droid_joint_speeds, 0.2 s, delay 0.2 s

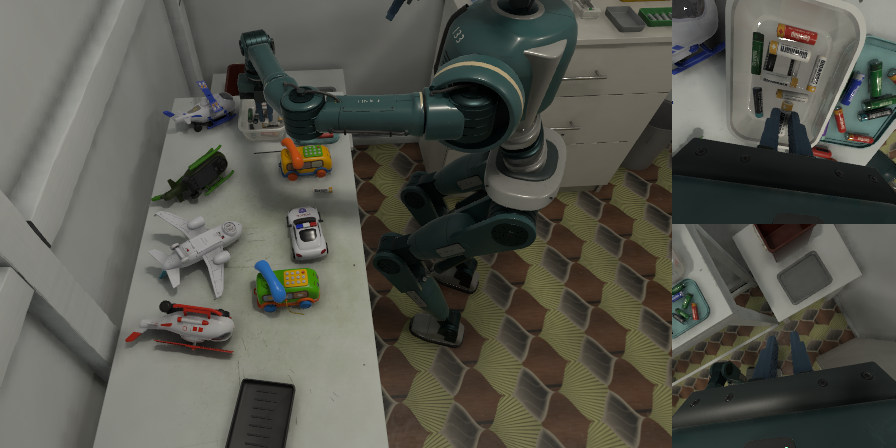R joints 93 89 -81 138 -97 78 41, 370 -308 927, 43 8 -90, 17 -99 -1, 18. L joints 84 21 -89 66 -94 86 -18, 569 117 806, 0 -1 -100, -90 -44 0, 13. Torso joints 287. Base. Camera 7 968 1614, 24 -57 -79, -92 -39 0

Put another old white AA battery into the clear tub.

[0.00, 0.00, 0.00, 0.00, 0.00, 0.00, 0.00, 0.83, -0.04, -0.03, -0.03, -0.05, -0.02, -0.03, -0.02, 0.92, 0.000, 0.000, 0.000, 0.00]
